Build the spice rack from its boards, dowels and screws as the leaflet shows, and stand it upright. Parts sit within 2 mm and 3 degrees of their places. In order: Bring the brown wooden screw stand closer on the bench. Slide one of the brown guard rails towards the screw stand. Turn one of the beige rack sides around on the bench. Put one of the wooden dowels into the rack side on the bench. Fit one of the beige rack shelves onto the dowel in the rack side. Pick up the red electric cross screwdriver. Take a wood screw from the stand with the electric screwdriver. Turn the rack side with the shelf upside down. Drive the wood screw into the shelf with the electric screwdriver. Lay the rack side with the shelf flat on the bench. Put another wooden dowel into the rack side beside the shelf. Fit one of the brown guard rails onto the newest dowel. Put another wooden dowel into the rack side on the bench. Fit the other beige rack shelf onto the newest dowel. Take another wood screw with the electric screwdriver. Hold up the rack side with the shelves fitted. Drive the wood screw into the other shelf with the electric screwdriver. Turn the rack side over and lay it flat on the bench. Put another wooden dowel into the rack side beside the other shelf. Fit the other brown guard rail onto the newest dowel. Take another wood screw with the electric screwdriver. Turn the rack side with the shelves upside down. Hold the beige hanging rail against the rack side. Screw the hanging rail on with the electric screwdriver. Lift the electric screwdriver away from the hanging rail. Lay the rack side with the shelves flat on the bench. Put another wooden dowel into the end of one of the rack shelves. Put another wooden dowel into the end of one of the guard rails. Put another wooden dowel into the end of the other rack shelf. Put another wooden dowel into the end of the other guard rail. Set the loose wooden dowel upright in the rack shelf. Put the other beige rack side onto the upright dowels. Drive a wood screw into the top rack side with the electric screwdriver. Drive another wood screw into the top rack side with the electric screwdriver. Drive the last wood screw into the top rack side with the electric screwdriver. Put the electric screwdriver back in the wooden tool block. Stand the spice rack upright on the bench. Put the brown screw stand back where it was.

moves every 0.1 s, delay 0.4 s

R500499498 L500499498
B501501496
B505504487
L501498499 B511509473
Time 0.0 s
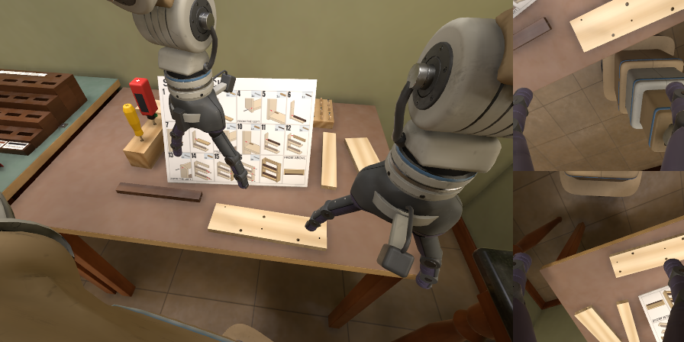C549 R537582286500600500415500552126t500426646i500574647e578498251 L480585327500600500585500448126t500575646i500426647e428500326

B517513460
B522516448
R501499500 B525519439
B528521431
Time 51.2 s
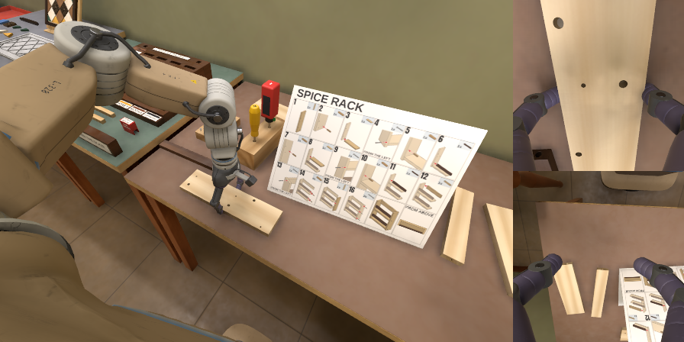C549 R597568264500600500415500552070t500456646i500543647e611491211 L484647355500600500448500415072t500547646i500459646e441547342

hold
L500498499
hold
hold
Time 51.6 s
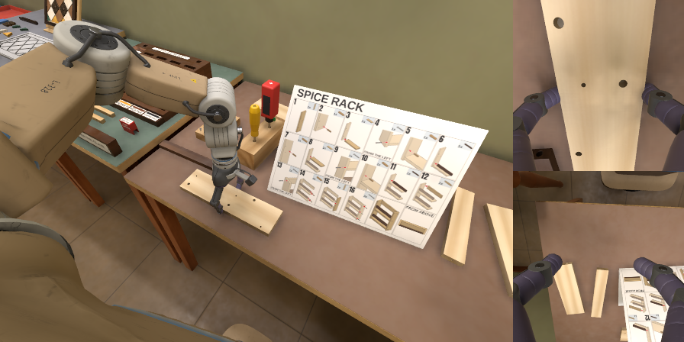C549 R597568264500600500415500552070t500456646i500543647e611491210 L484647354500600500448500415072t500547646i500459646e441546342

hold
Lt500464493i500549482
Lt500488500i500518498
Lt500501500i500499500
Lt500503500i500497500
L499499499t500505500i500496500
Lt500516500i500481500
Lt500520500i500477500
Lt500512500i500482500
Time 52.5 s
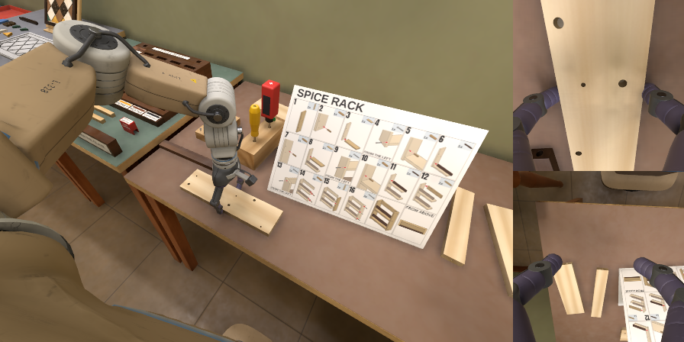C549 R597568264500600500415500552070t500456646i500543647e611491210 L484647354500600500448500415077t500550646i500456646e441546342

Lt500503500i500493500
hold
Lt500498500i500501500
hold
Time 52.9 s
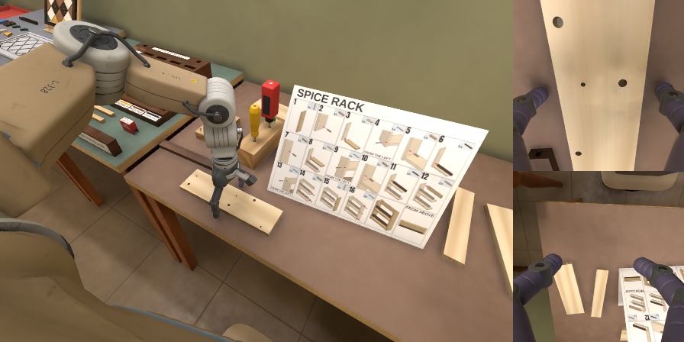C549 R597568264500600500415500552070t500456646i500543647e611491210 L483647354500600500448500415116t500568646i500436647e441546342

hold
hold
L499490498t500489500i500511500
L496481499500501500500
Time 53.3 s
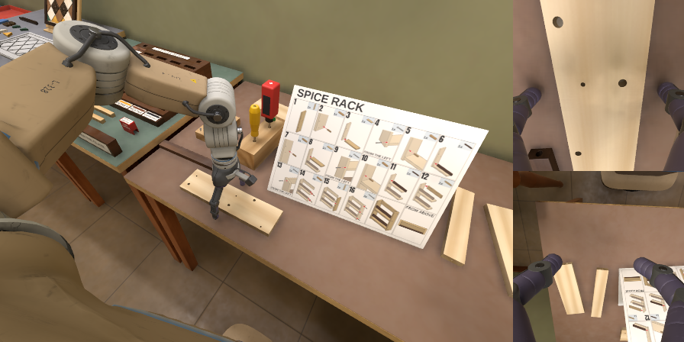C549 R597568264500600500415500552070t500456646i500543647e611491210 L483647354500600500448500415113t500565646i500435647e441546342

L488470503500506500500t500490500i500511500
L479464509500511500500t500494500i500511500
L468469514500517500500t500496500i500511500
L462481517500520500500t500496500i500511500
L468491514500517500500t500494500i500511500
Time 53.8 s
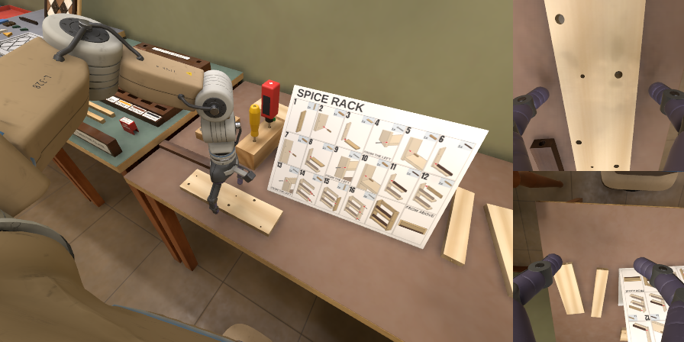C549 R597568264500600500415500552070t500456646i500543647e610491210 L481640355500600500445500417093t500555646i500445647e437542342

L478494509500512501500t500492500i500512500
L489495504500506501500t500491500i500512500e498495499
Lt500492500i500512500
L500498499500500500500t500493500i500512500
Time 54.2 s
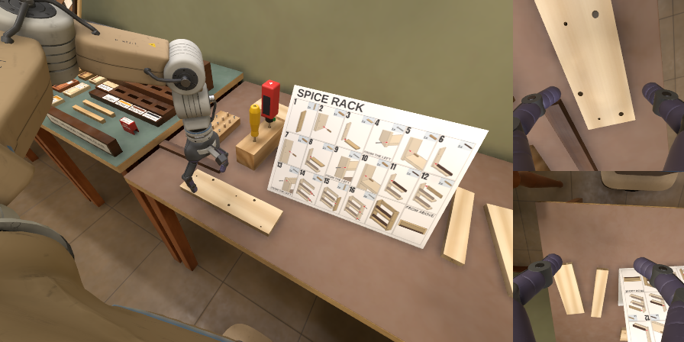C549 R597568264500600500415500552070t500456646i500543647e611491210 L468631362501600500426501433076t500550646i500457647e425537339

L500499499t500489500i500513500
Lt500488500i500512500
Lt500488500i500506500
Lt500488500i500505500 B505505500
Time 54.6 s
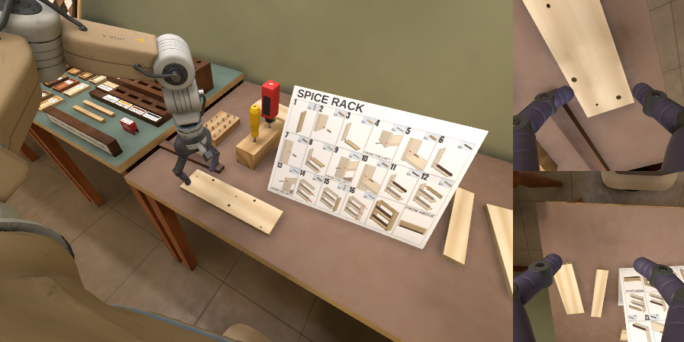C549 R597568264500600500415500552070t500456646i500543647e611491210 L465631363500600500422500437052t500540646i500471647e423536339

Lt500494500i500502499 B514513500
Lt500491497i500516494 B523522499
Lt500496500i500501500 B531529499
Lt500490497i500513495 B535533499
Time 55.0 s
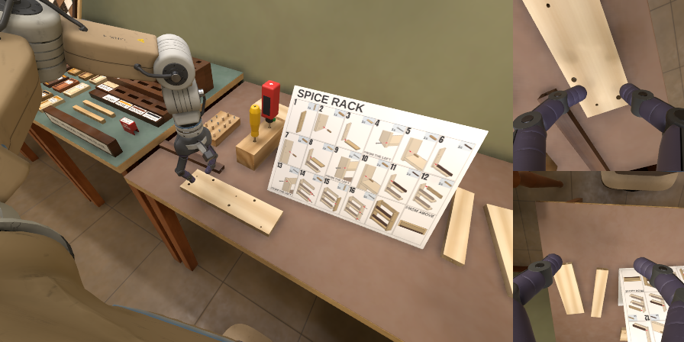C549 R597568264500600500415500552070t500456646i500543647e611491211 L465630363500600500422500437028t500526646i500481647e423536340

Lt500500501i500493502 B535533499
Lt500500501 B531529499
Li500492503 B524523499
B515514499
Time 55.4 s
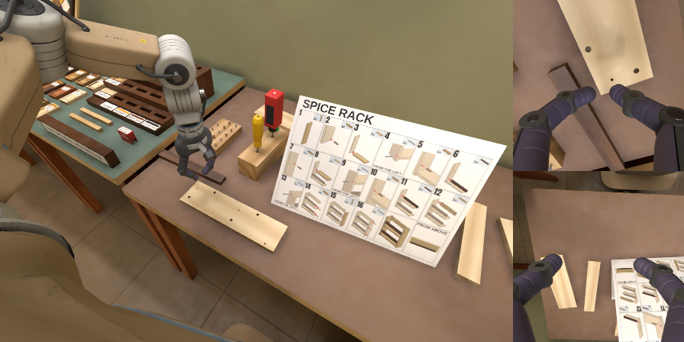C549 R597568264500600500415500552070t500456646i500543647e611491211 L465631363500600500422500437012t500518645i500489645e424536339

hold
hold
hold
hold
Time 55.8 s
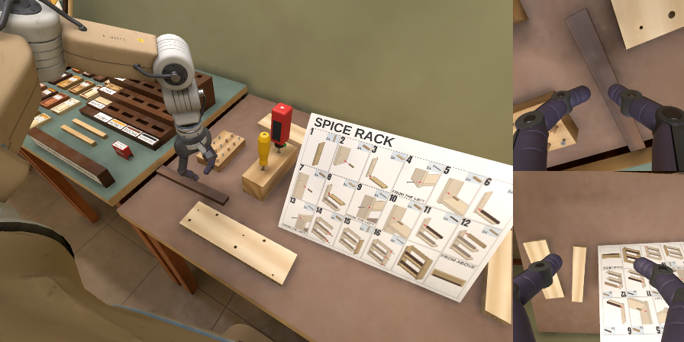C549 R597568263500600500415500552070t500456646i500543647e611491208 L465631362500600500422500437017t500518646i500484646e424535337

hold
hold
hold
hold
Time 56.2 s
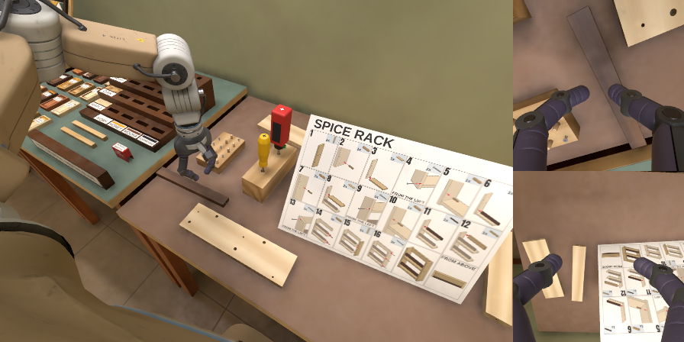C549 R597568264500600500415500552070t500456646i500543647e611491211 L465630363500600500422500437018t500518646i500483646e423536339

L503497511500505500500
L507496525500512500500
L510494538500518500500
L511493544501520500500
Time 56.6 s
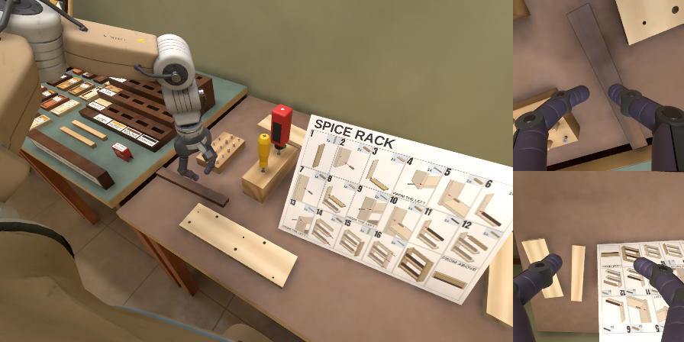C549 R597568264500600500415500552070t500456646i500543647e611491210 L465631363500600500422500437018t500518646i500483647e424536339

L510494538501518500500
L507495526501513500500
L504496514501507500500
hold
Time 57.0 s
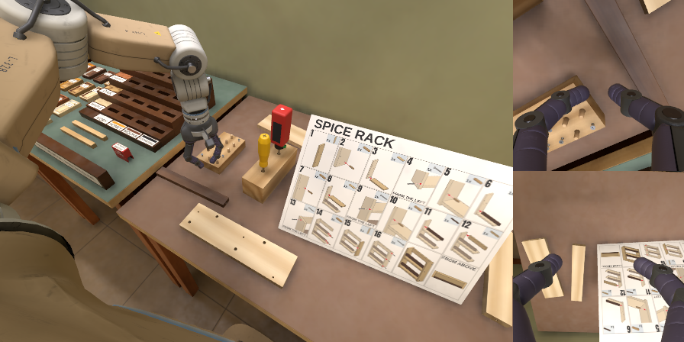C549 R597568264500600500415500552070t500456646i500543647e611491210 L469629378500600499410500457018t500518646i500483647e436536341

hold
hold
L503498495
L506498493
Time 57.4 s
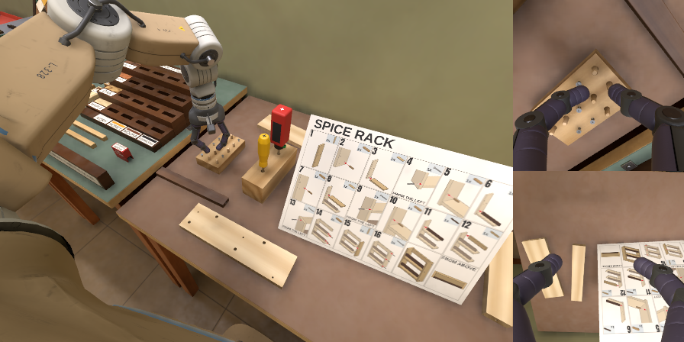C549 R597568264500600500415500552070t500456646i500543647e611491210 L471628386500600499405500469018t500518646i500483647e445537341

L504498494
hold
L500499498500499500500
hold
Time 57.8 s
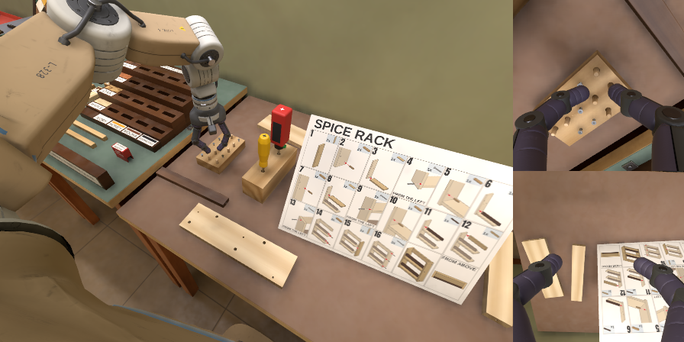C549 R597568264500600500415500552070t500456646i500543647e611491210 L472628385500600500405500468018t500518646i500483647e445537341

hold
L499507498
L499516498
L500519498
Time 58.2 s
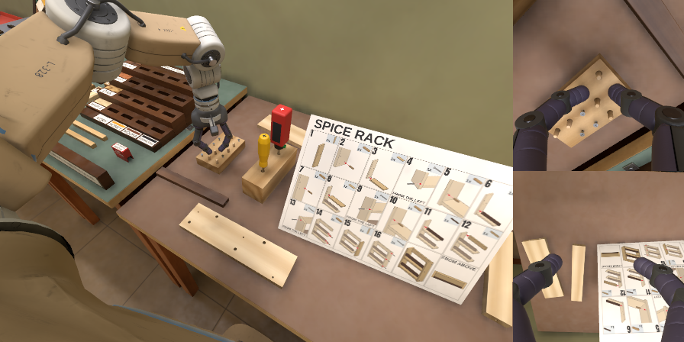C549 R597568264500600500415500552070t500456646i500543647e611491210 L473628384500600500405500467018t500518646i500483647e445537341

L500518498
L500514499e507516500
L499510499e505514499
L499505498e504510500
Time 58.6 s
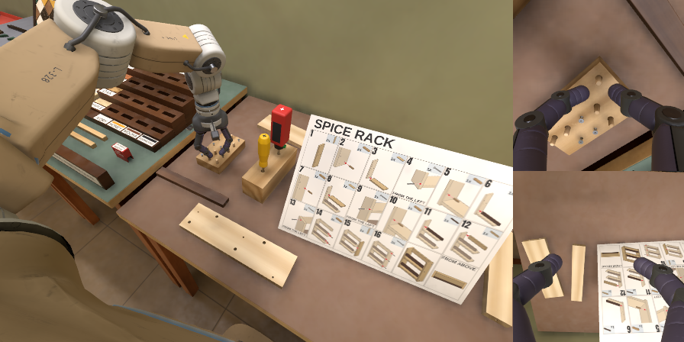C549 R597568264500600500415500552070t500456646i500543647e611491210 L473634384500600500405500467018t500518646i500483647e446541342

L500501498
hold
hold
Lt500495500i500505500
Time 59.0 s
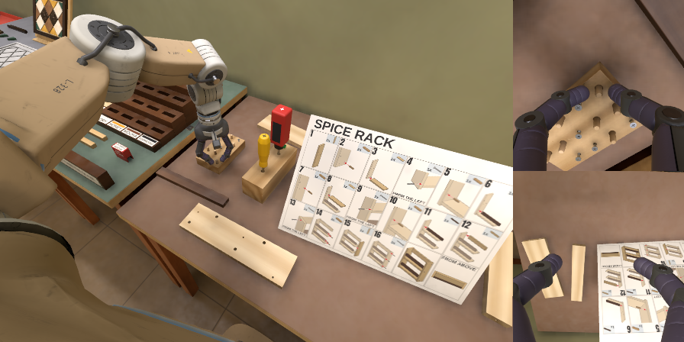C549 R597568264500600500415500552070t500456646i500543647e611491210 L472640384500600500405500467018t500518646i500483647e447546341

L499498498
Lt500495500i500505500
Lt500495500i500505500
Lt500495500i500505500
Lt500495500i500505500
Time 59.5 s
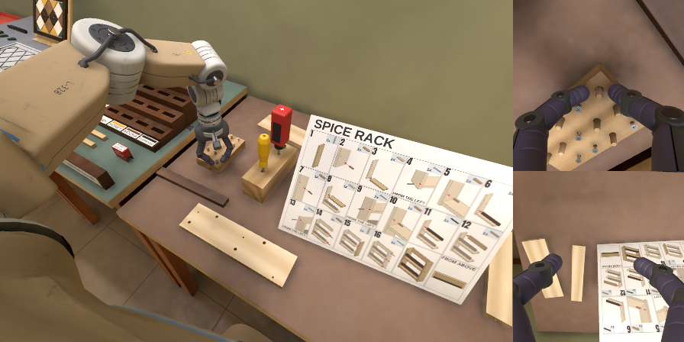C549 R597568264500600500415500552070t500456646i500543647e611491210 L473640384500600500405500467014t500515646i500485647e447546341

Lt500498499i500504498
Lt500495497i500508496
Li500509495
Lt500493497i500510496
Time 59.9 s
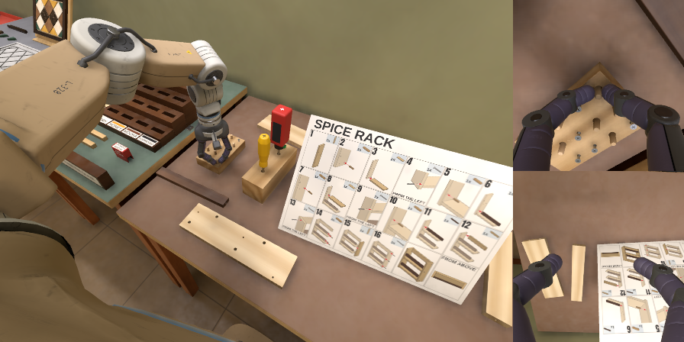C549 R597568264500600500415500552070t500456646i500543647e611491210 L472640384500600500405500467005t500510647i500489647e447546341

hold
Lt500493497
hold
Lt500494498i500508497
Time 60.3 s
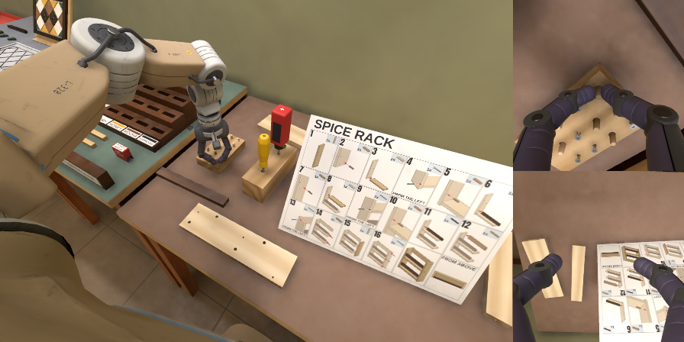C549 R597568264500600500415500552070t500456646i500543647e611491210 L472640384500600500405500467003t500510646i500491646e447546341

Lt500498499i500504499
Lt500501500i500499500
Lt500503500i500497500
Lt500505500i500495500
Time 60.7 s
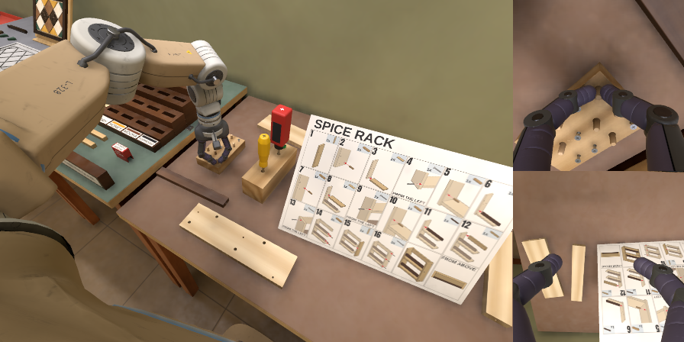C549 R597568264500600500415500552070t500456646i500543647e611491210 L472640384500600500405500467003t500510646i500490646e447546341

hold
hold
Li500498500
Lt500501500
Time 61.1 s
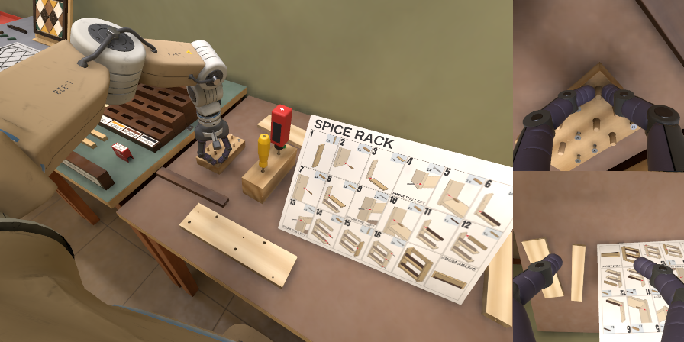C549 R597568264500600500415500552070t500456646i500543647e611491210 L472640384500600500405500467007t500512646i500489647e447546341

hold
hold
L499498499t500497500i500503500
L499498500t500495500i500506500
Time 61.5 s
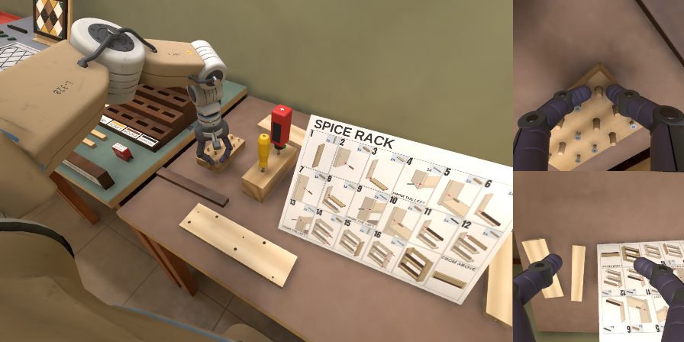C549 R597568264500600500415500552070t500456646i500543647e611491210 L472640384500600500405500467014t500515646i500485647e447546341

Lt500495500
Lt500495500i500506500
Lt500495500i500506500
Lt500498499i500504498
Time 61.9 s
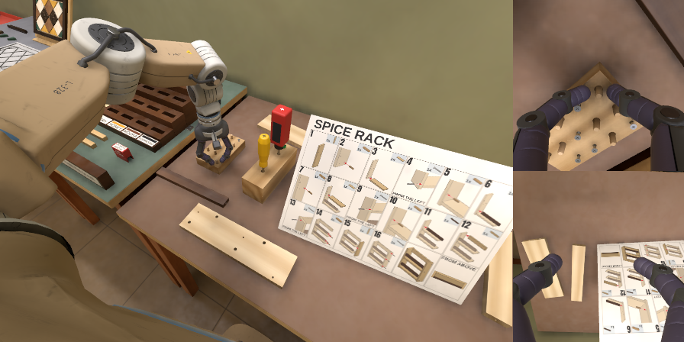C549 R597568264500600500415500552070t500456646i500543647e611491210 L472640384500600500405500467013t500515646i500485647e447546341

Lt500495497i500509495
Lt500494496i500511494
Lt500492497
Li500510496
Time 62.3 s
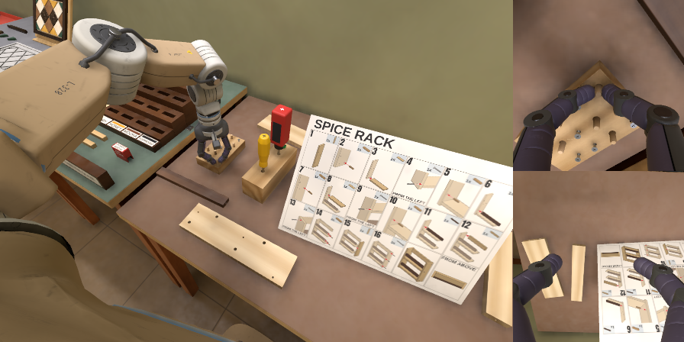C549 R597568264500600500415500552070t500456646i500543647e611491210 L472640385500600500405500467004t500511647i500490648e447546341

hold
hold
hold
L500495498
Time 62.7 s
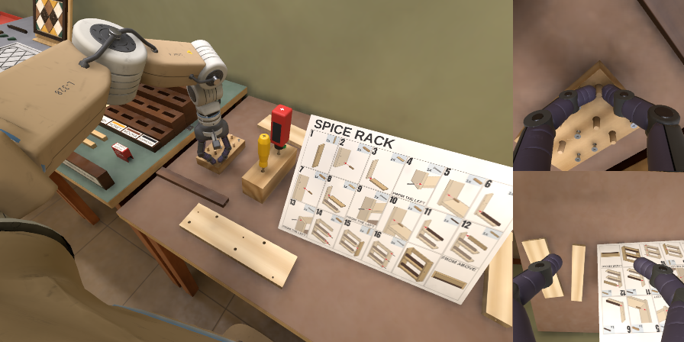C549 R597568264500600500415500552070t500456646i500543647e611491210 L472640385500600500405500467003t500510646i500491646e447546341

L500491498
L499488499
L499486499
L499480497
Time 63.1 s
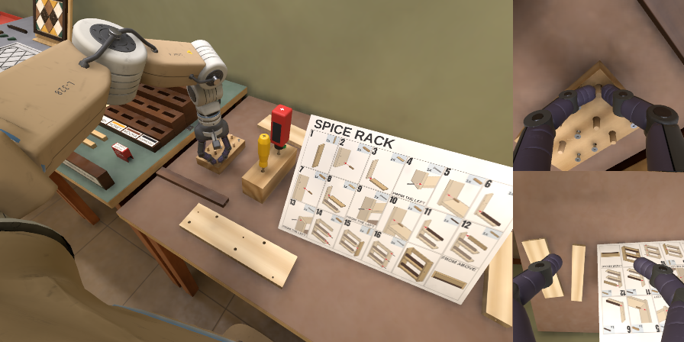C549 R597568264500600500415500552070t500456646i500543647e611491210 L472639385500600500405500467003t500510646i500490647e447546341

L499477494500499501500
L496483484500496500500
L493493471500493500500
L488502456500490500500
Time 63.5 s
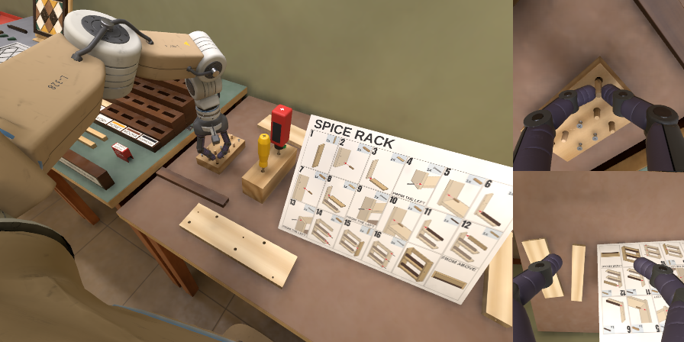C549 R597568264500600500415500552070t500456646i500543647e611491210 L472634385500600500405500468003t500510646i500490647e445542342

L485506446500487500500e457501494
L484508439499485500500
L484508437499485499500
L485508440499486499500
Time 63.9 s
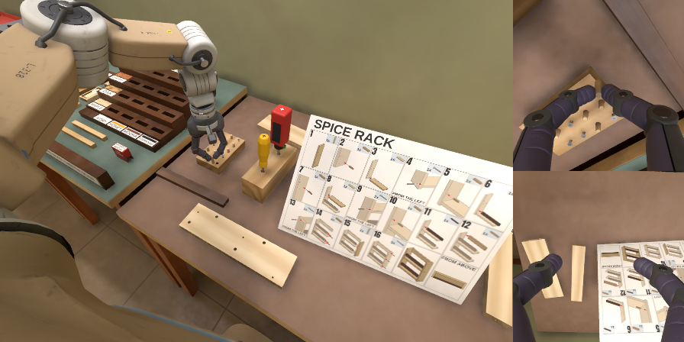C549 R597568264500600500415500552070t500456646i500543647e611491210 L469630374500600501409500459003t500510646i500490647e432539341

L485508443499486500500
L489506456499489500500
L492504469498493500500
L496501483
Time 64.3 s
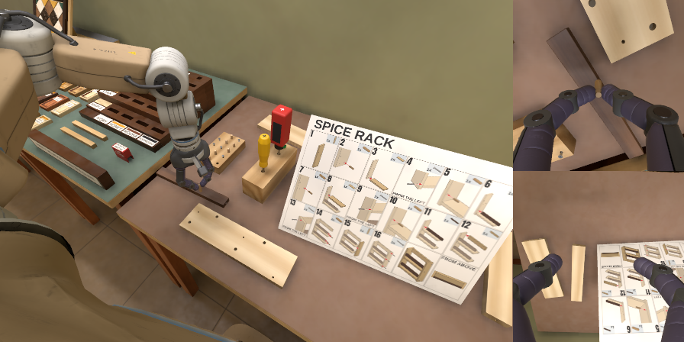C549 R597568264500600500415500552070t500456646i500543647e611491210 L462634349500600501420501440003t500510646i500490647e415542337

L499500494499499500500
hold
hold
L500498498501500502500
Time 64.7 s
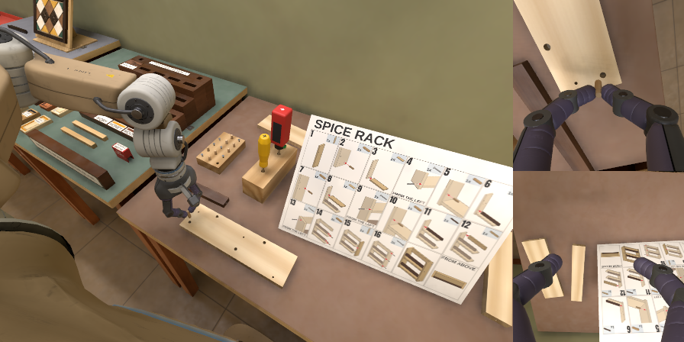C549 R597568264500600500415500552070t500456646i500543647e611491211 L459636336500600500427500431003t500510646i500490647e411544335

L500498498503500504500e513497506
L501499498503500505500
L501499498503500504500e516494507
hold
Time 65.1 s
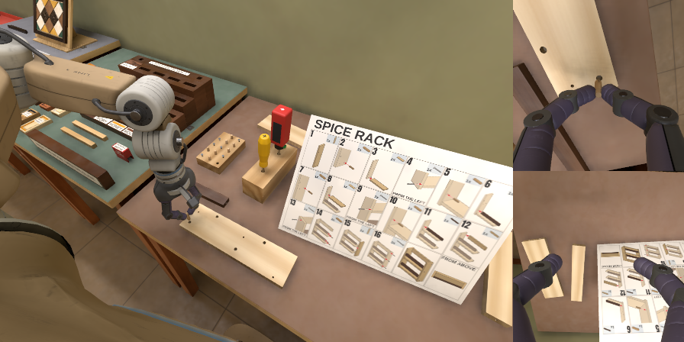C549 R597568264500600500415500552070t500456646i500543647e611491210 L459636335499600501428500431003t500510646i500490647e412544335

hold
hold
hold
L500499499
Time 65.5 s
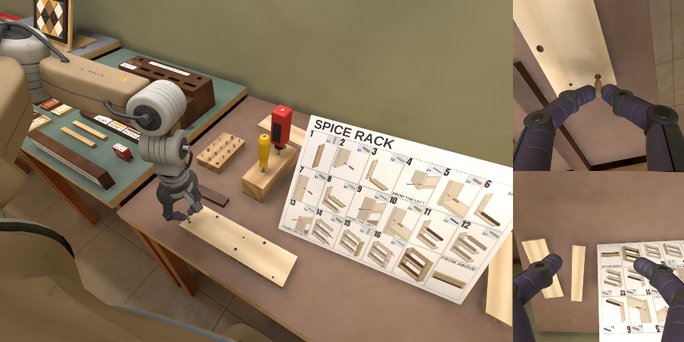C549 R597568264500600500415500552070t500456646i500543647e611491210 L458636335494600504428499431003t500510646i500490647e416542337

L500501499
L500502498
L500503498
L500504499
L500504499
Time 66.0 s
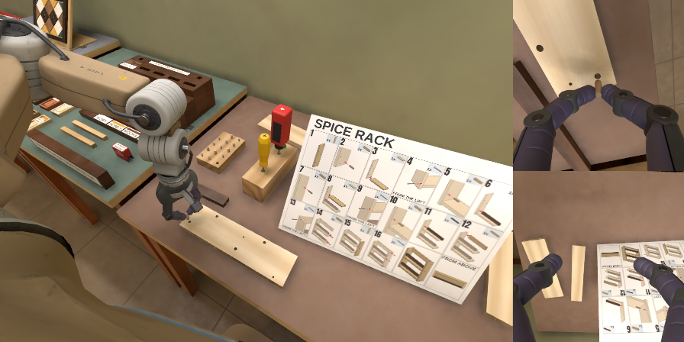C549 R597568264500600500415500552070t500456646i500543647e611491210 L458636335494600504428499431003t500510646i500490647e417542337

L500504499
L500503499
L500502499
L500501499
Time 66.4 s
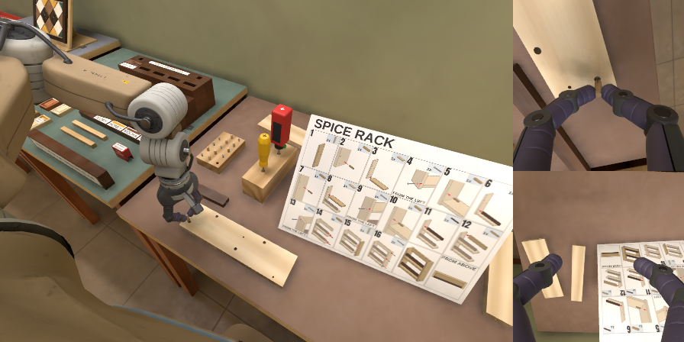C549 R597568264500600500415500552070t500456646i500543647e611491210 L459639335494600504428498431003t500510646i500490647e417544337

hold
L500498499
hold
hold
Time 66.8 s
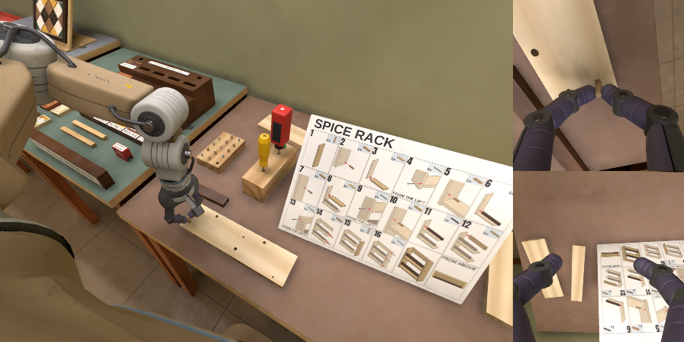C549 R597568264500600500415500552070t500456646i500543647e611491210 L459640335494600504428499431003t500510646i500490647e417544337

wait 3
L500499498t500494497i500507497
Lt500498499i500502499
Lt500501500i500499500
Lt500504500i500497500
Lt500506500i500495500
Li500495500
Li500497500
hold
hold
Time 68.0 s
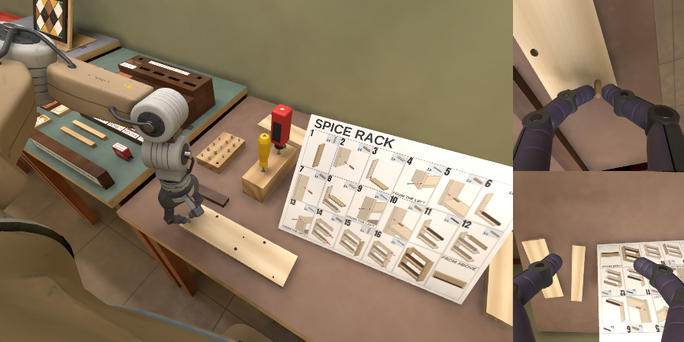C549 R597568264500600500415500552070t500456646i500543647e611491210 L459640335494600504428499431008t500512646i500488647e417544337

hold
L500498499
L500495499499500499500
L500491499498500497500
L500490499497500496500
L500490499497500496500
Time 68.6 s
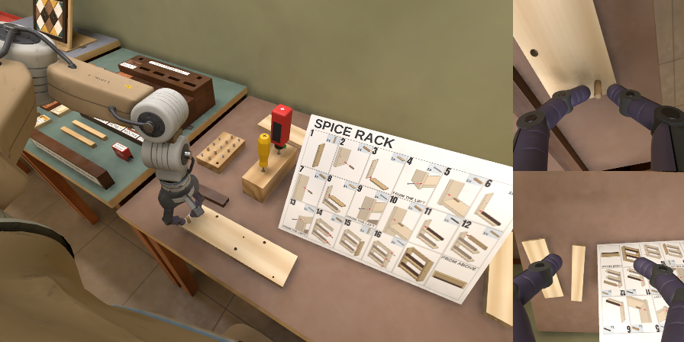C549 R597568264500600500415500552070t500456646i500543647e611491210 L459640335494600504428499431015t500516646i500484647e417544337

hold
L500497499
hold
hold
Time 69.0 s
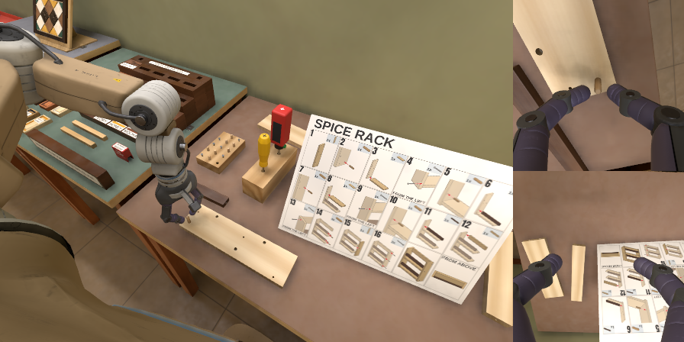C549 R597568264500600500415500552070t500456646i500543647e611491210 L459637335499600500428499431015t500516646i500484647e413543335

Lt500495500i500505500
hold
Lt500495500i500505500
Lt500495500i500506500
Lt500495500i500506500
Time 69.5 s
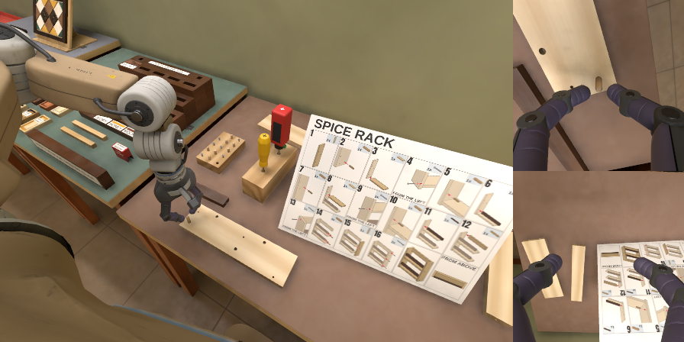C549 R597568264500600500415500552070t500456646i500543647e611491210 L459636335499600500428499431014t500516646i500485647e412543335

Lt500495500i500506500
Lt500496499i500506498
Lt500484492i500524487
L500500499t500478488i500531480
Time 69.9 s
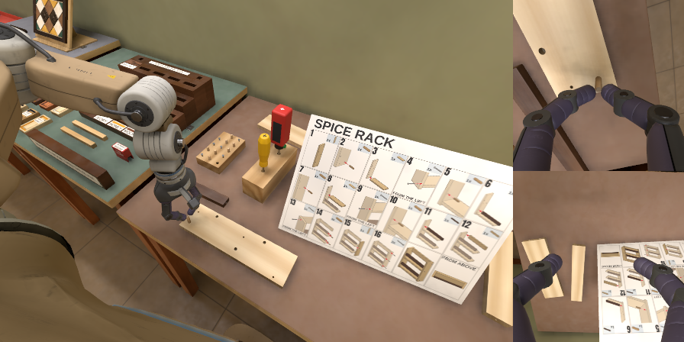C549 R597568264500600500415500552070t500456646i500543647e611491210 L459636335499600500428499431001t500509646i500492647e412543335

L499502499t500485492i500522488
L499504499t500493497i500511495
L500505499t500499499i500503498
L500506499t500499499
L499507499t500485491i500522487
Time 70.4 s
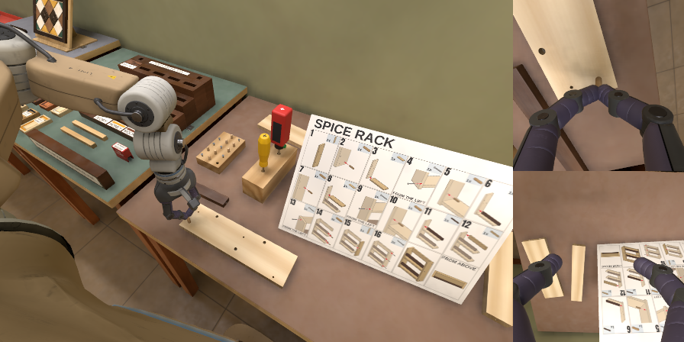C549 R597568264500600500415500552070t500456646i500543647e611491210 L459637335499600500428499431000t500505645i500495646e412543335

L499507499t500484491i500524486
L498508498t500488494i500518491
L498508498t500493498i500512495
Lt500497500i500507498
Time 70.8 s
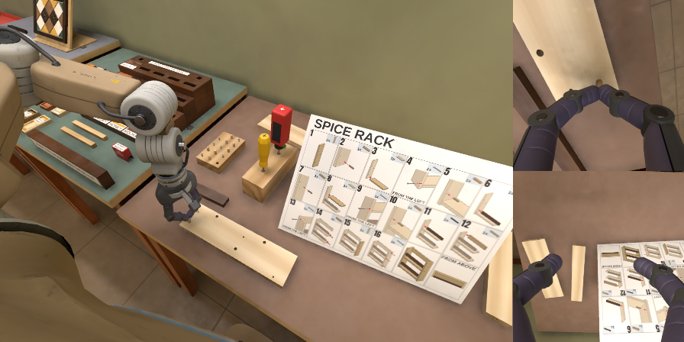C549 R597568264500600500415500552070t500456646i500543647e611491211 L459639335499600500428500431000t500506645i500495645e412544336

hold
Lt500497500i500509497
hold
hold
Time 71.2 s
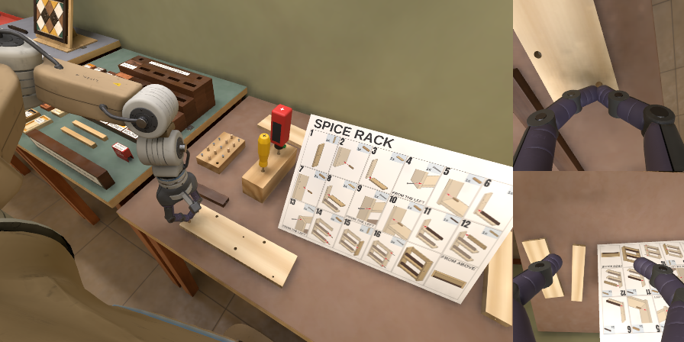C549 R597568264500600500415500552070t500456646i500543647e611491211 L459640335499600500428500431000t500504644i500494646e413545336

L499492501t500503502i500504499
L499479504500502500500t500524506i500481504
L499465514502507500500t500544503i500456502
L499458526504513501500t500550500i500449500e500471498
L499456537505518502500i500461497e507465499
L500457546505522503500e508467499
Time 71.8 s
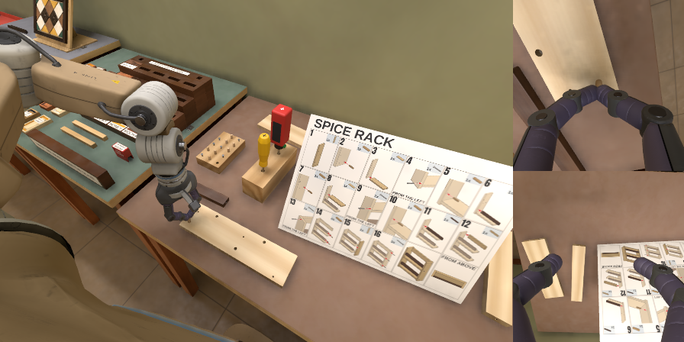C549 R597568264500600500415500552070t500456646i500543647e611491210 L459636336499600500427499432000t500509647i500492647e412543335

L500459548505523503500e511471499
L499460548506523503500t500502499e512474499
L498459549507524503500e513477499
L498459549507524503500e515480500
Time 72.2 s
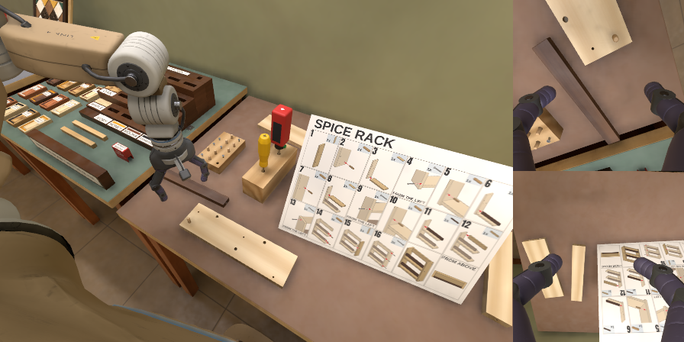C549 R597568264500600500415500552070t500456646i500543647e611491211 L458619352498600507412502453097t500558647i500444647e412530334

L498460548506523503500
L499460548506523503500
L499460547507523503500
L499463542507522503500
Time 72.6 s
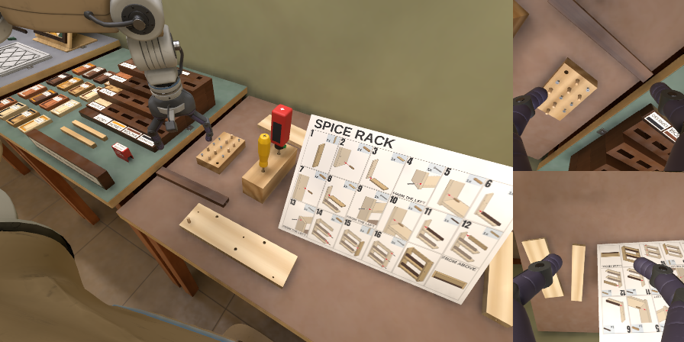C549 R597568264500600500415500552070t500456646i500543647e611491210 L458602373499599515401501485101t500559646i500441646e416520333

L499472532505517503500
L499480522504511502500
L500489511503506501500
L500496503
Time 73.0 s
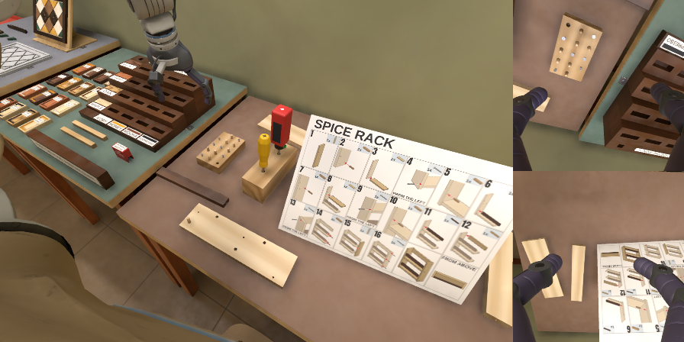C549 R597568264500600500415500552070t500456646i500543647e611491210 L457586393502597523402498518102t500559646i500441646e425514333

hold
hold
hold
hold
